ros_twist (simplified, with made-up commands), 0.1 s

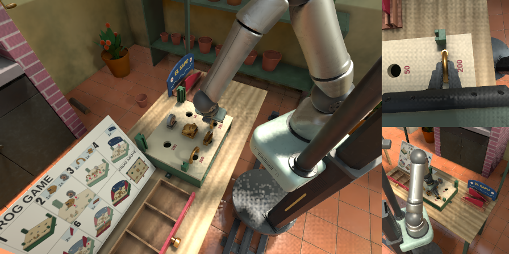R 277 276 122, 29 -41 -87, -82 -57 0, 9. Base. Camera -174 614 752, 56 -28 -78, -46 -89 -1

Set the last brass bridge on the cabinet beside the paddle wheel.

twist: {linear: {x: 0.000, y: 0.000, z: 0.000}, angular: {x: 0.00, y: 0.00, z: 0.00}}
gripper: {position: 0.006}
cmd_vel: {linear: {x: 0.000, y: 0.000}, angular: {z: 0.00}}
